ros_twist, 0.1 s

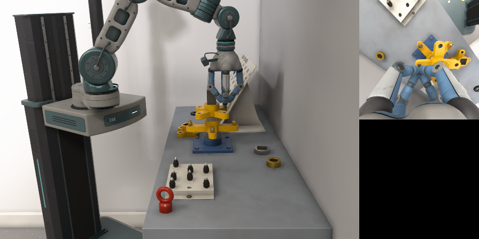R 500 200 190, -3 0 -100, -55 83 1, 7, tips 0 -12 156, 12 0 156, 0 14 156, -14 0 157. Base. Camera 1111 -841 482, -59 76 -29, 80 60 -4

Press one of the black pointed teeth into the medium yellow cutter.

twist: {linear: {x: 0.003, y: 0.001, z: -0.003}, angular: {x: 0.02, y: -0.01, z: 0.01}}
gripper: {position: 0.000}
thumb: {thumb_x: 0.000, thumb_y: 0.000, thumb_z: 0.000}
index: {index_x: 0.000, index_y: 0.000, index_z: 0.000}
middle: {middle_x: 0.000, middle_y: 0.000, middle_z: 0.000}
ring: {ring_x: 0.000, ring_y: 0.000, ring_z: 0.000}
cmd_vel: {linear: {x: 0.000, y: 0.000}, angular: {z: 0.00}}
